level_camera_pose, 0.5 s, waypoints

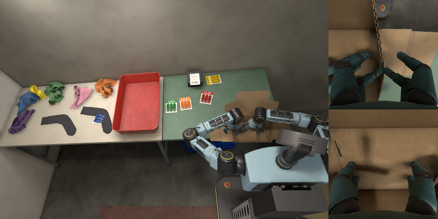R 423 1375 603, 0 100 1, -100 0 4, 112, tips 19 -66 131, 19 66 131, -19 66 131, -19 -66 131. L 277 1344 590, 0 100 0, -100 0 4, 57, tips 18 37 131, 19 -37 131, -19 -7 125, -19 7 125. Base. Camera 1390, -13 85 51, 99 15 0
R606844401500600501400500504112t500500500i500500500m500500500r500500500 L569836398500600500400500504057t500500500i500500500m500500500r500500500 B500500500

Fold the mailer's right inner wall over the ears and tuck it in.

R606846401500600500400500504101t500505503i500492503m500494502r500507503 L569836398500600499400500504014t500473497i500519498m500511494r500488493
